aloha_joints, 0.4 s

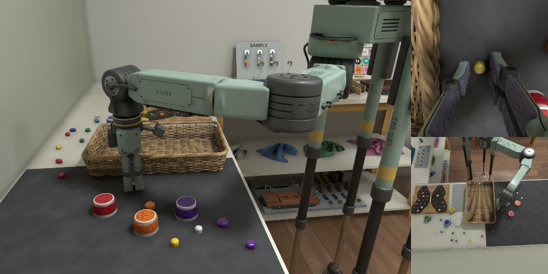R joints -41 94 91 96 86 89 135, 757 -60 23, 0 0 -100, 17 99 0, 26. Torso joints 610. Base. Camera 868 635 437, -37 -84 -40, -92 40 0
[-0.724, 1.642, 1.584, 1.671, 1.502, 1.553, 2.362, 0.22, 0.610, 0.000, 0.000, 0.000]

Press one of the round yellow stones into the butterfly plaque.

[-0.723, 1.642, 1.584, 1.670, 1.502, 1.553, 2.363, 0.00, 0.610, 0.000, 0.000, 0.000]
